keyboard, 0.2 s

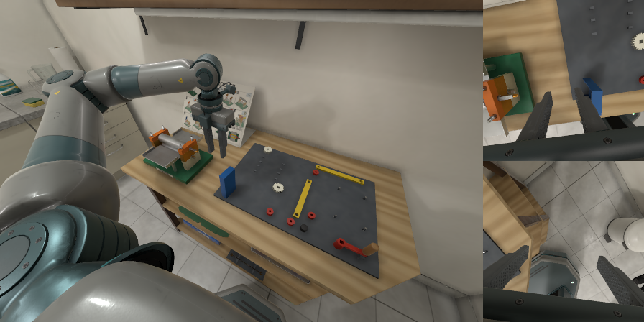R 559 362 9, 0 100 0, 29 0 -96, 128. L -88 380 441, -1 100 0, 86 1 -50, 42. Base. Head 29 44. Camera 547, 0 70 72, 100 0 0

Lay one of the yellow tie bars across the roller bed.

L> d50 f13 s14
